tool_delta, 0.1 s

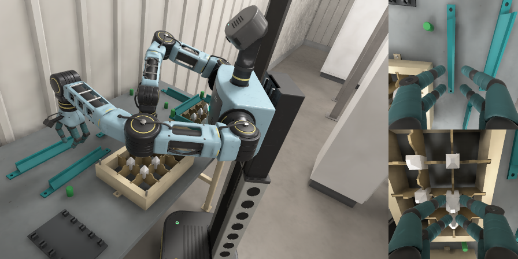R -83 649 773, 0 100 1, -84 0 54, 19, tips 19 -18 131, 19 17 131, -19 11 129, -19 -9 129. L -324 609 700, 0 100 0, -88 0 47, 25, tips 19 20 131, 19 -20 131, -19 -20 131, -19 19 131. Base. Camera 760, 10 57 81, 99 -17 0

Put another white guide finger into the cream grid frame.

R501499504500501500485t500504499i500493498m500501500r500499500 L500500500i500500500m500500500r500500500 B500500500
